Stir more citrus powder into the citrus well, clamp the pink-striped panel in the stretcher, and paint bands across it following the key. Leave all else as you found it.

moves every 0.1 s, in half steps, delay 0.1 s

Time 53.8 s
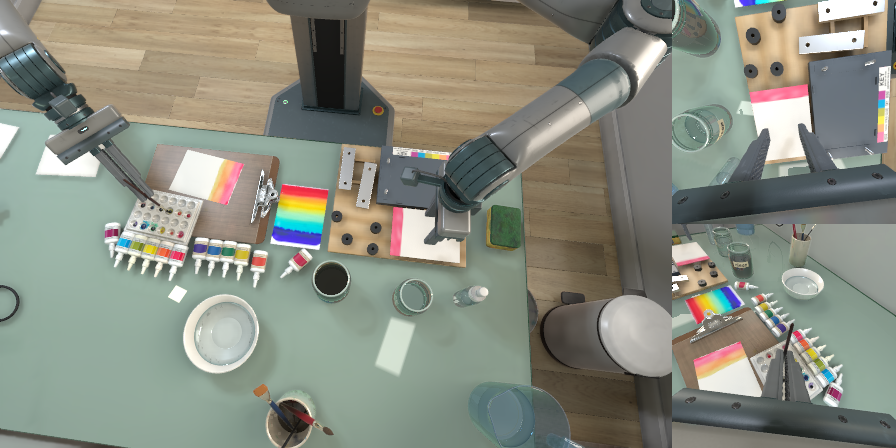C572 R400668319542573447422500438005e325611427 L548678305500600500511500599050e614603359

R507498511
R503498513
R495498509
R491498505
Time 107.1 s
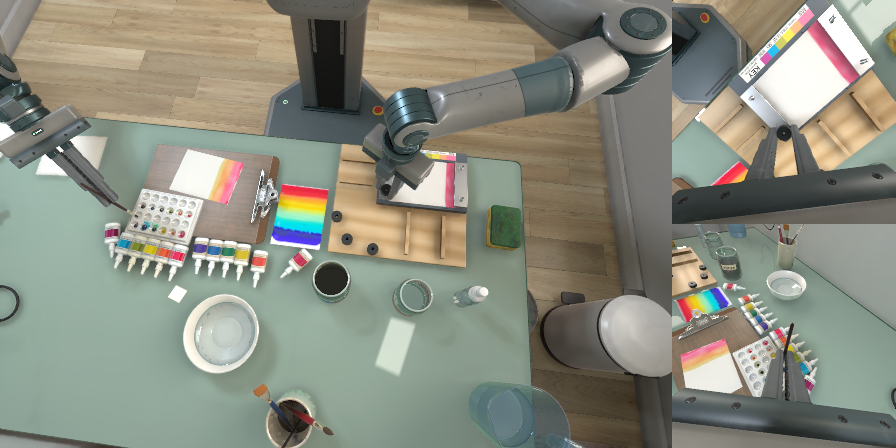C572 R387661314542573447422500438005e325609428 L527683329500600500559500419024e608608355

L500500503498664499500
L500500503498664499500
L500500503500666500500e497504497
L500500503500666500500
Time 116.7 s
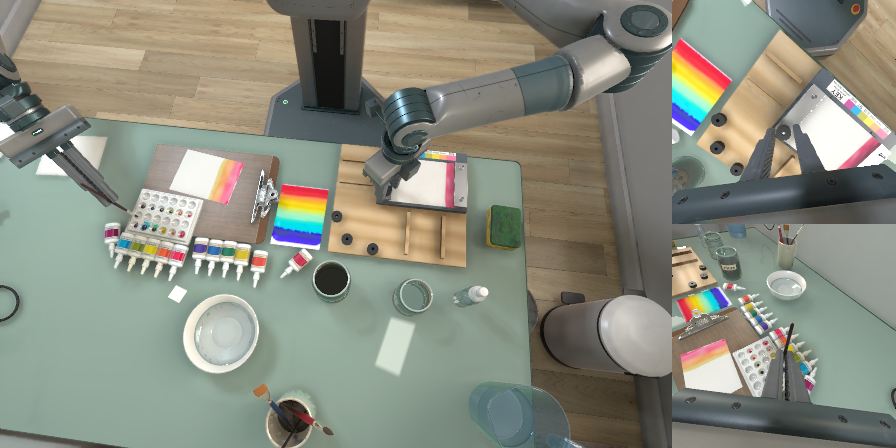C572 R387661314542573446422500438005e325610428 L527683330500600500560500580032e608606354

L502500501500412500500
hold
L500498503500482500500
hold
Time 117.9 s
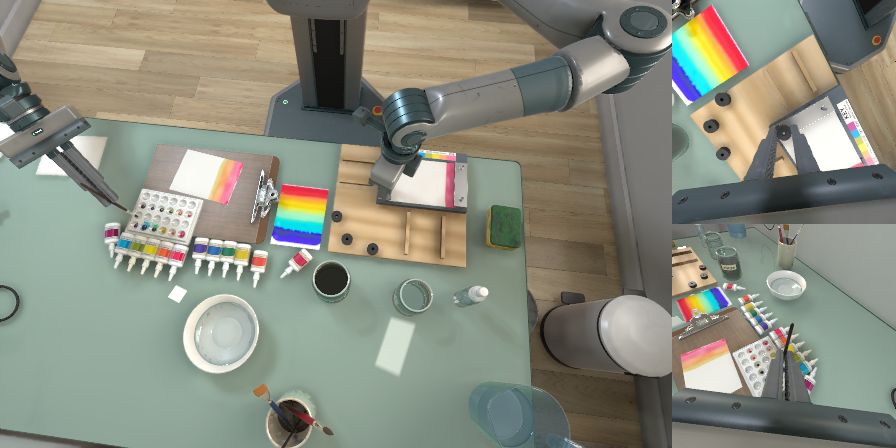C572 R387661314542573447422500438005e325609428 L527683330500600500565500576025e608607354

L502498501500658500490e500498500
L502498501500660500500
L502500501500660500500
L502500501500660500500
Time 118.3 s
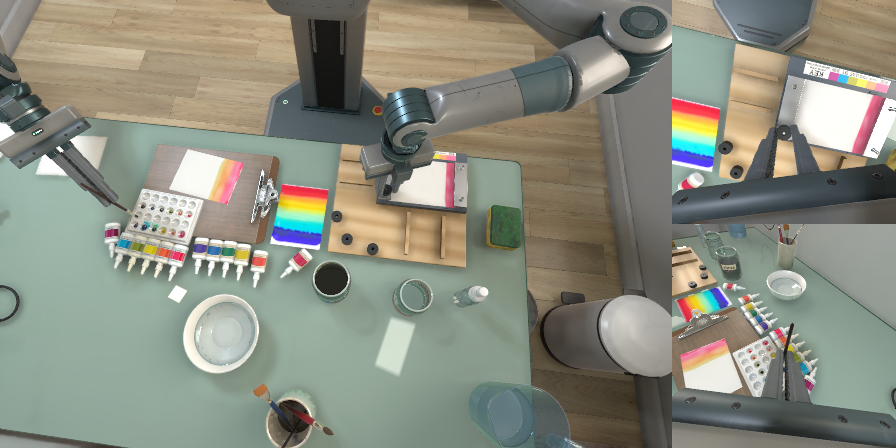C572 R387661314542573447422500438005e325610428 L527683330500600500600500504025e608607354

L502500501500660500500e498504499
L502502501500660500500
L502502501500660500500
L502504501500660500500e498502499
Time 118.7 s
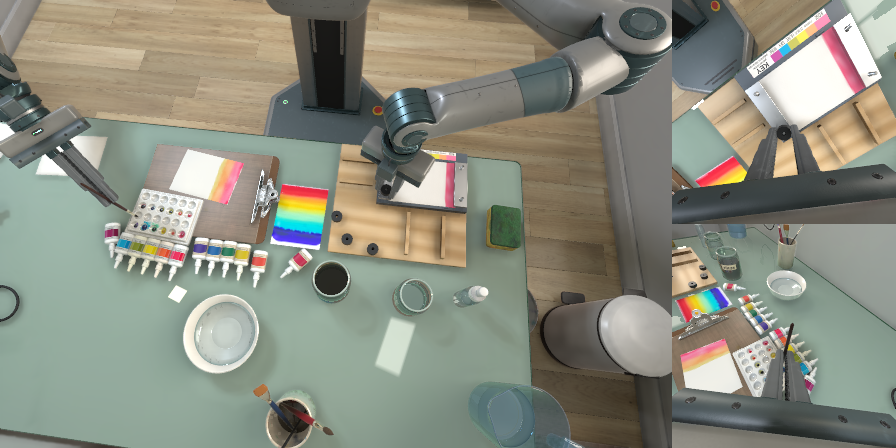C572 R387661314542573446422500438005e325610428 L527683330500600500577500436025e608607354

L502504501500662500500
L502504501500662500500
L502506501498660499500
L502506501498660499500e497506497
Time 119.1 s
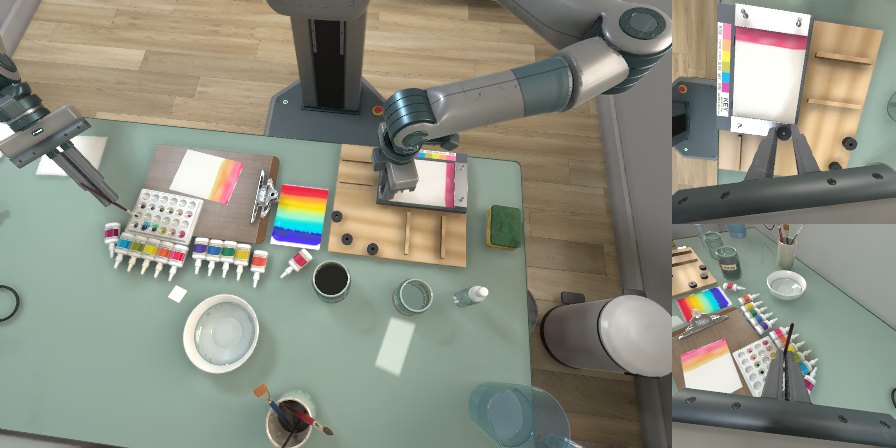C572 R387661314542573446422500438005e325610428 L527683330500600500494500400025e608608354

L502508501498660499500
L502508501498660499500
L502508501500640500500
L502508501500614500500e498502499
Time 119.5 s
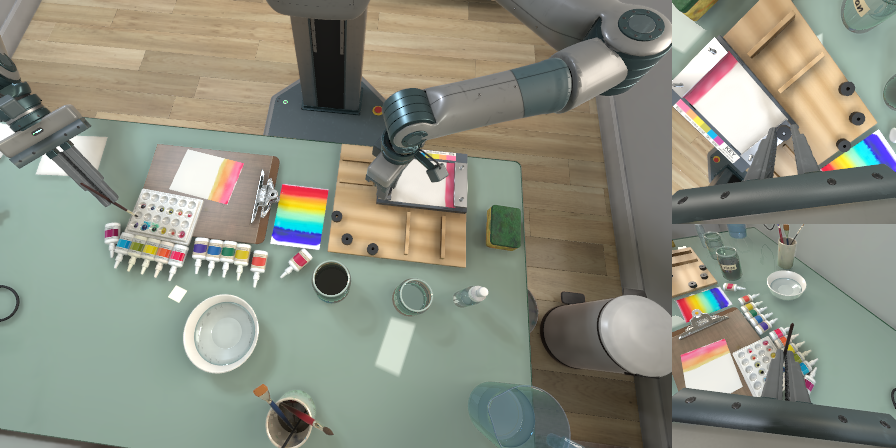C572 R387661314542573446422500438005e325609428 L527683330500600500424500436025e608608354

L502508501500588500500
L502508501500574500500
L502508501500566500500
L502508501500564500500
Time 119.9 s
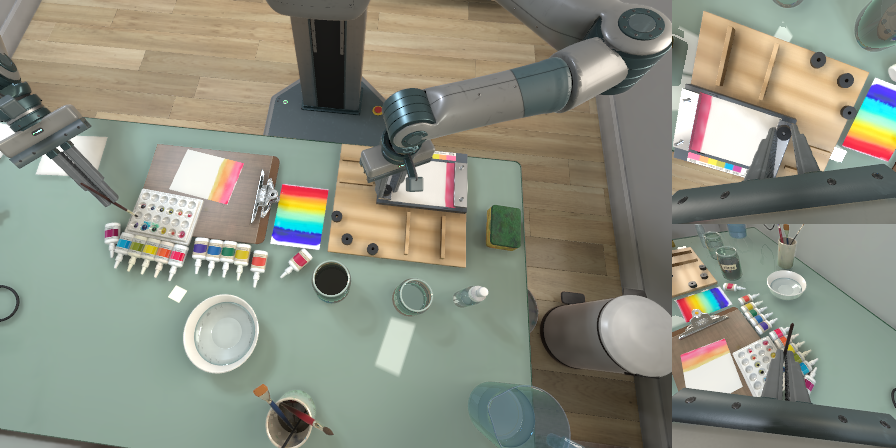C572 R387661314542573446422500438005e325610428 L527683330500600500403500474025e608608354

L502508501500562500500
L502508501500562500500
L502508501500564500500
L502508501500564500500
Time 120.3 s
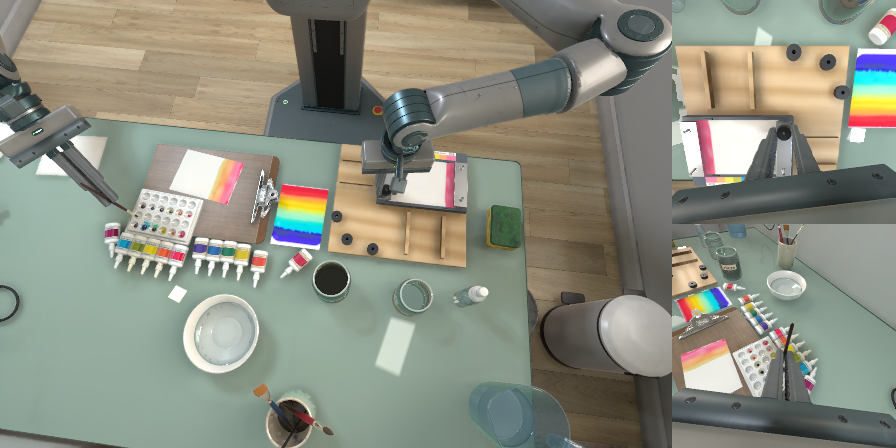C572 R387661314542573446422500438005e325610428 L527683330500600500400500506025e608609354

L502508501500556500500e497504497
L502508501500544500500e498498499
L502498501500494500500e498502499
Le498504499
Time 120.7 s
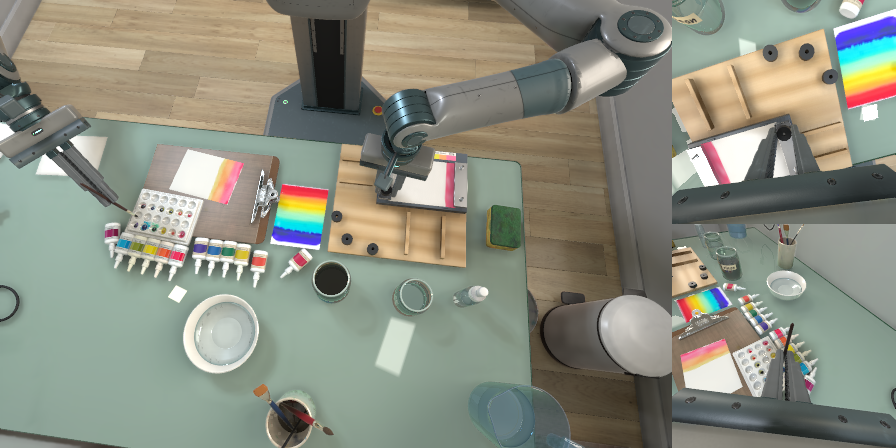C572 R387661314542573447422500438005e325610428 L527684329500600500404500529024e608608354

hold
hold
hold
L502498501500496500510
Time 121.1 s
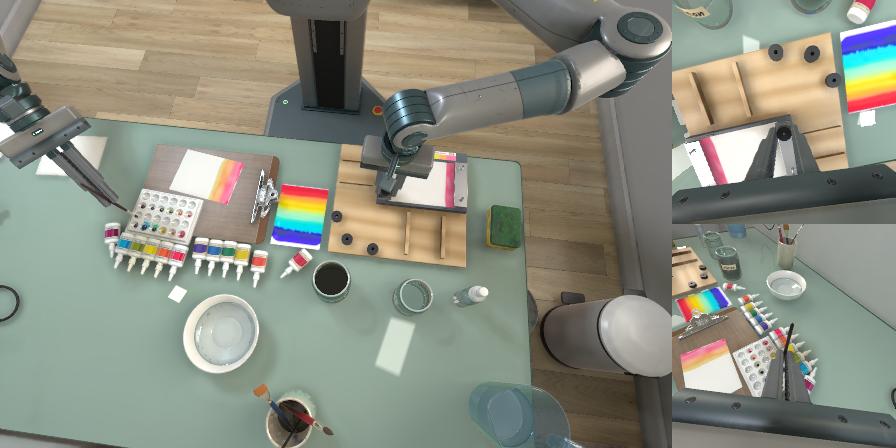C572 R387661314542573447422500438005e325610428 L527684329500600500402500520024e608609354

L502498501500498500509
hold
hold
L502496501500498500515
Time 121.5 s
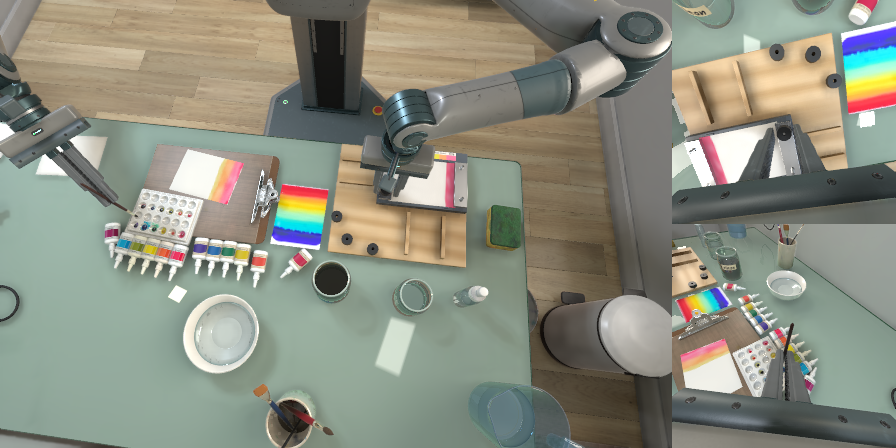C572 R387661314542573446422500438005e325610428 L527683329500600500402500519033e608609354

L500482500500492500500
L498466493500482500500
L495464478500452500500
L491472461500418500500
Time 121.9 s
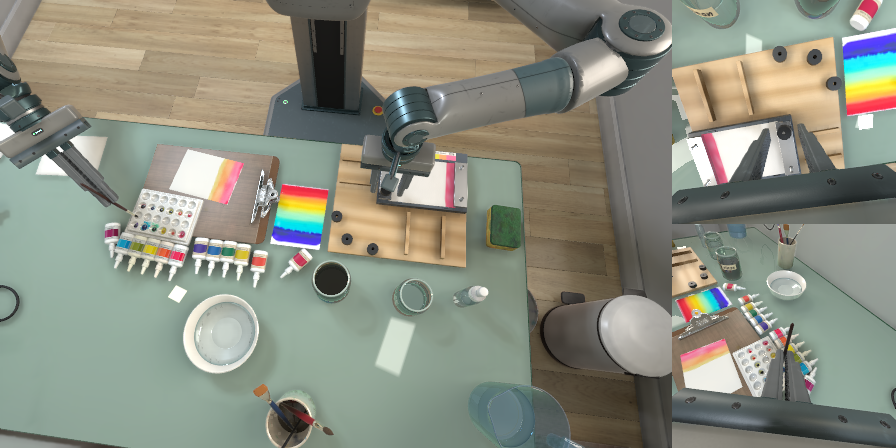C572 R387661314542573446422500438005e325610428 L526680328500600500401500511048e607607354

L489486447500388500500e474490484
L486494439500370500500e465492479
L487498435500362500500e467490480
L485498433500360500500
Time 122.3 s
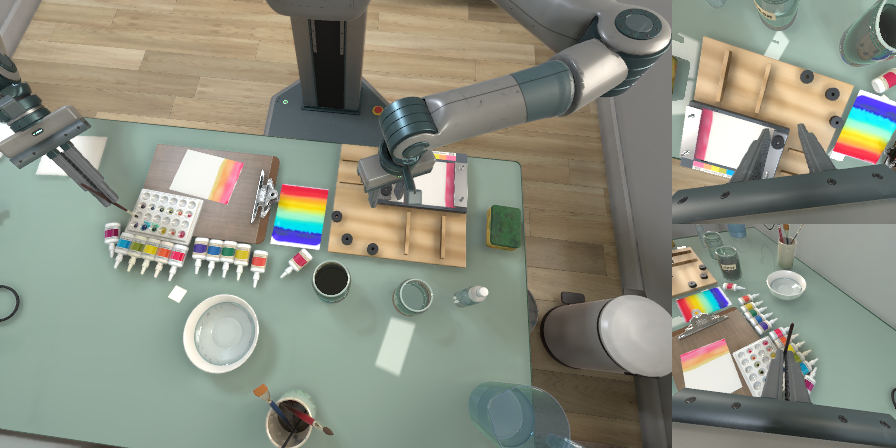C572 R387661314542573447422500438005e325610428 L525679321500600500408500460048e604606352

L485498433498358499500
L485500433498358499500
L485500433498358499500
L486500432497358500500
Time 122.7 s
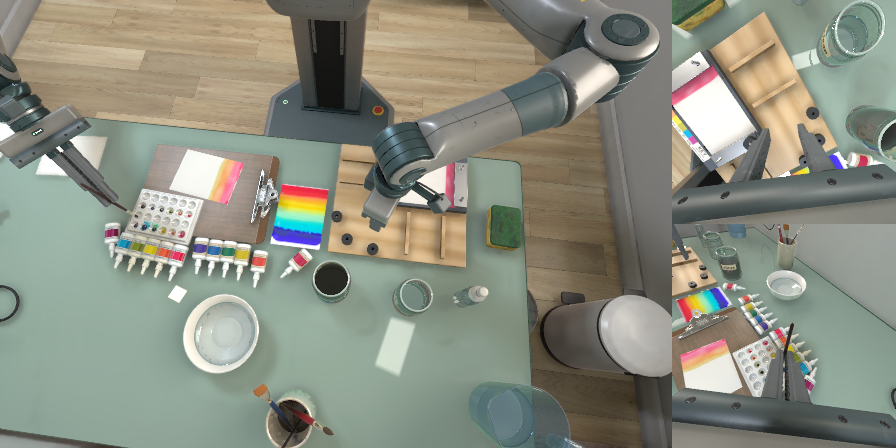C572 R387661314542573446422500438005e325610428 L522679311500600501459501409048e599605349

L487500435497364500500e455494479
L487498440497372500500
L489498450497394500500
L492498462499420502500
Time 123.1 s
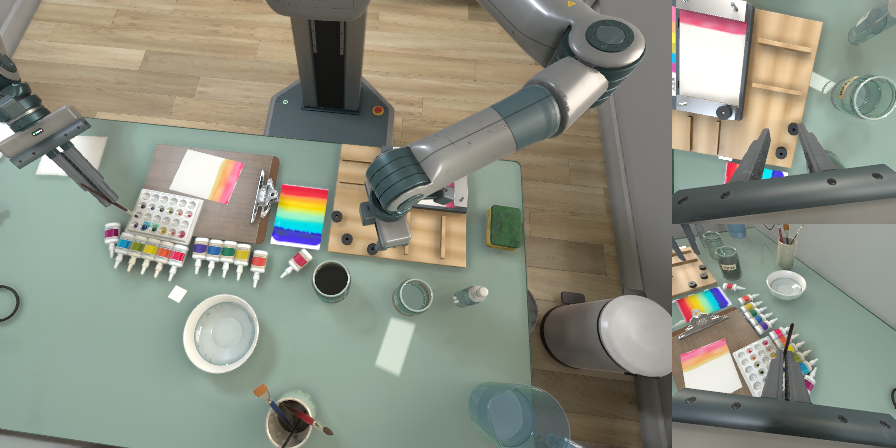C572 R387661314542573447422500438005e325610429 L520679300500600500534500406048e591604345

L495500478499450502500
L499500489
hold
hold
